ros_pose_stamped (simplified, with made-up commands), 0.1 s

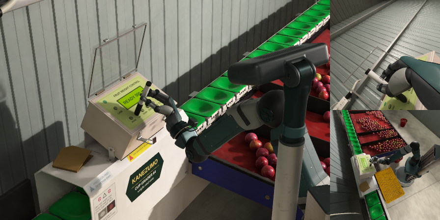R 562 375 214, 21 86 48, 93 -33 19, 11, tips 16 34 124, 22 60 125, 4 61 125. Camera -941 616 973, 87 -17 -47, -21 -98 -2
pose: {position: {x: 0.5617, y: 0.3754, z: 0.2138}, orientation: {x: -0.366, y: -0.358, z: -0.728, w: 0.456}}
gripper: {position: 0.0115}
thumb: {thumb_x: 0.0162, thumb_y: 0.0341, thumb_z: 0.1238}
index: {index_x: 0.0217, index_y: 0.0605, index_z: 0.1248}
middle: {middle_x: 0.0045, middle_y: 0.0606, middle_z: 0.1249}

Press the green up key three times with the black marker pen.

pose: {position: {x: 0.5609, y: 0.3750, z: 0.2149}, orientation: {x: -0.367, y: -0.358, z: -0.728, w: 0.456}}
gripper: {position: 0.0000}
thumb: {thumb_x: 0.0174, thumb_y: 0.0502, thumb_z: 0.1180}
index: {index_x: 0.0205, index_y: 0.0495, index_z: 0.1211}
middle: {middle_x: 0.0047, middle_y: 0.0557, middle_z: 0.1225}
